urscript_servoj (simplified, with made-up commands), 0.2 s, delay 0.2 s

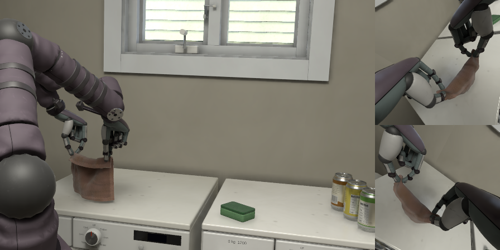R joints -90 58 -58 106 -100 -34 121, 443 308 160, -7 7 -99, 68 73 0, 0, tips 15 31 140, 16 48 141, 7 38 66, -9 36 58, -23 35 52. L joints 19 -16 -10 132 3 22 -29, 379 433 160, 2 -10 -99, -99 -13 0, 0, tips 16 -27 139, 20 -43 140, 7 -38 66, -9 -36 58, -23 -35 52. Torso joints 517. Camera -119 -981 467, 56 82 -14, 83 -56 4
right: servoj([-1.5726, 1.0162, -1.0091, 1.8457, -1.7461, -0.6001, 2.1132])
right: rq_move(255)
right: set_thumb([0.015, 0.031, 0.140])
right: set_index([0.016, 0.048, 0.141])
right: set_middle([0.007, 0.038, 0.066])
right: set_ring([-0.009, 0.036, 0.058])
right: set_little([-0.023, 0.035, 0.052])
left: servoj([0.3276, -0.2716, -0.1746, 2.2977, 0.0521, 0.3862, -0.5140])
left: rq_move(255)
left: set_thumb([0.016, -0.027, 0.139])
left: set_index([0.020, -0.043, 0.140])
left: set_middle([0.007, -0.038, 0.066])
left: set_ring([-0.009, -0.036, 0.058])
left: set_little([-0.023, -0.035, 0.052])
set_torso([0.517])

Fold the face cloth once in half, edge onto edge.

right: servoj([-1.3735, 1.1976, -0.9613, 1.5523, -1.7509, -0.6574, 2.1760])
right: rq_move(254)
right: set_thumb([0.017, 0.049, 0.134])
right: set_index([0.018, 0.032, 0.133])
right: set_middle([0.007, 0.038, 0.065])
right: set_ring([-0.009, 0.036, 0.057])
left: servoj([0.2477, 0.0108, -0.3002, 2.0566, 0.2626, 0.3638, -0.7186])
left: set_thumb([0.016, -0.042, 0.135])
left: set_index([0.018, -0.029, 0.133])
